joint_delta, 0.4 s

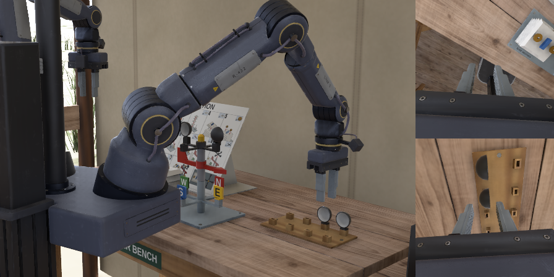R joints 38 41 13 86 -35 50 98, 472 -442 97, 0 0 -100, -97 25 0, 38. L joints -25 9 -32 101 -16 70 11, 402 298 316, -1 0 -100, 21 -98 0, 31. Torso joints 576. Base. Camera -960 -997 533, 83 53 -19, 54 -84 0

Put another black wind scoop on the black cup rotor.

R500558475491484447509500 B500500500
